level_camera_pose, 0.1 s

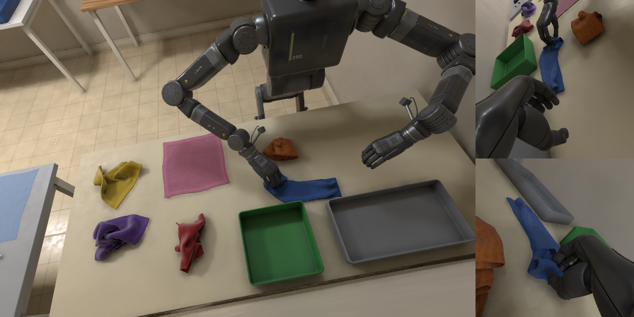R 60 891 400, 27 93 -26, 66 -37 -65, 3, tips 17 44 121, 21 62 125, 3 63 125, -13 57 122, -28 59 109. L 419 793 430, 0 100 0, 97 0 25, 41, tips 15 -19 124, 21 -75 125, 4 -75 125, -13 -76 122, -28 -78 109. Base. Camera 910, -9 87 49, 99 10 0
R515723350527593474566463435003t500500500i500500500m500500500r500500500l500500500 L605698357500600500597500525041t500500500i500500500m500500500r500500500l500500500 B500500500

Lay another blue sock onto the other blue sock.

R515723350527593474566463435000t501521490i499481493m501489496r500497500l500498500 Lm500501500
